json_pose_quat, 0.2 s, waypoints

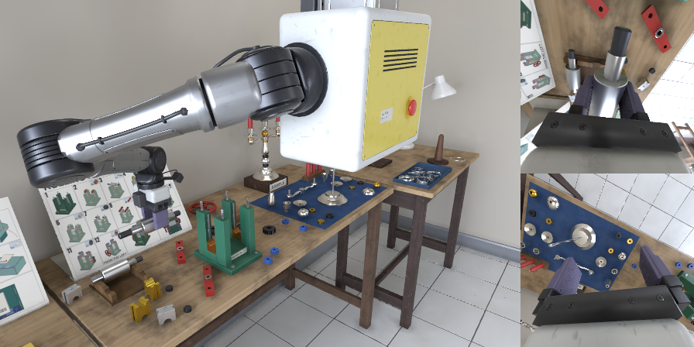R 326 -422 320, -31 -21 -93, -57 82 0, 94. L 451 236 184, 0 0 -100, -100 0 0, 42. Base. Camera -376 710 625, 64 -70 -32, -74 -67 -2
{"right": {"position": [0.326, -0.422, 0.320], "rotation": [0.183, 0.295, -0.936, 0.057], "gripper": 0.094}, "left": {"position": [0.451, 0.236, 0.184], "rotation": [0.002, 0.707, -0.707, 0.000], "gripper": 0.042}, "base": [0.000, 0.000, 0.000]}

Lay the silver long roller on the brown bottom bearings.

{"right": {"position": [0.327, -0.422, 0.320]}, "left": {"position": [0.438, 0.190, 0.212], "rotation": [0.001, 0.706, -0.708, 0.001], "gripper": 0.032}}
